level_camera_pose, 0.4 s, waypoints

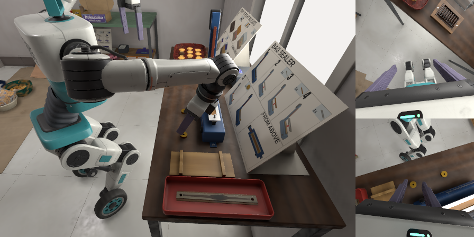R 28 449 472, -33 92 19, 48 -1 88, 50. L -223 294 977, 0 100 0, 67 0 -74, 128. Base. Camera 504, 1 66 75, 100 -1 0
R507612368467592519548499588050 L444574494500600500567500426128 B500500500

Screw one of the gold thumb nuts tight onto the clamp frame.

R507614367465592518546500589050
